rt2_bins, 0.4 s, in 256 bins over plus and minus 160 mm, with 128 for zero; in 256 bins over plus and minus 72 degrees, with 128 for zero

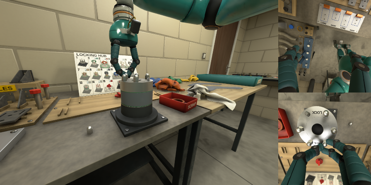R 449 -231 999, 0 0 -100, 10 99 0, 0, tips 0 -10 145, 12 11 147, -12 -2 142. L 339 403 1263, 0 0 -100, 0 -100 0, 126, tips 0 75 145, 12 -74 147, -12 -74 147. Base. Head -40 15. Camera 175 -60 1018, 74 -62 -26, -64 -77 0

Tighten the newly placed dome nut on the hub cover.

0 127 125 128 128 128 40 255 128 128 128 128 128 128 128 128 128 128 128 128 128 128 128 0 128 128 128 128 128 128 128 128 128 128 128 128 128 128
